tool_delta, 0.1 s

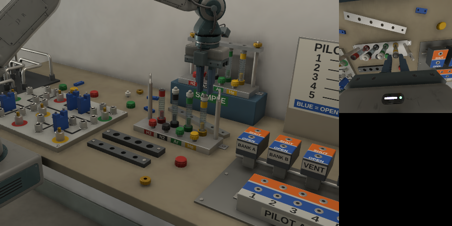R 107 357 984, 1 100 0, 84 -1 -55, 20. Base. Camera 1369, 1 40 92, 100 -3 0

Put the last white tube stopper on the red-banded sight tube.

R510473478 B500500500
